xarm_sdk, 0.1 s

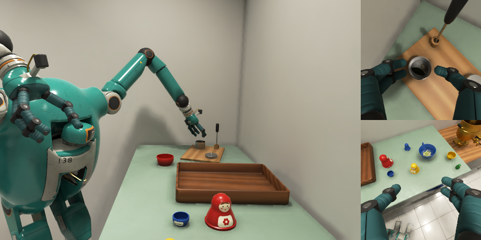R 465 -249 304, 68 19 -71, 26 -97 -1, 79, tips 0 -49 145, 12 47 147, -12 47 147. L 281 711 93, 25 47 -85, 89 -46 1, 50, tips 0 34 137, 12 -34 138, -12 -34 139. Base. Camera 944 -537 404, -53 83 -16, 84 54 2
right.set_servo_cartesian([465.5, -249.3, 304.3, -179.4, -44.7, 14.5])
right.set_gripper_position(532)
right.move_thumb(0.0, -48.6, 145.4)
right.move_index(11.5, 47.5, 146.6)
right.move_middle(-11.5, 47.5, 146.6)
left.set_servo_cartesian([280.9, 711.3, 93.0, 179.6, -32.2, 62.8])
left.set_gripper_position(339)
left.move_thumb(0.0, 33.6, 136.8)
left.move_index(11.5, -33.9, 138.4)
left.move_middle(-11.5, -33.9, 139.0)
base.move(0.0, 0.0, 0.0)

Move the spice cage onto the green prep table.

right.set_gripper_position(536)
right.move_thumb(0.0, -48.9, 145.4)
right.move_index(11.5, 47.9, 146.6)
right.move_middle(-11.5, 47.9, 146.6)
left.set_gripper_position(832)
left.move_thumb(0.0, 71.9, 146.6)
left.move_index(11.5, -70.3, 147.6)
left.move_middle(-11.5, -70.3, 147.6)
base.move(-0.1, -0.1, 0.0)
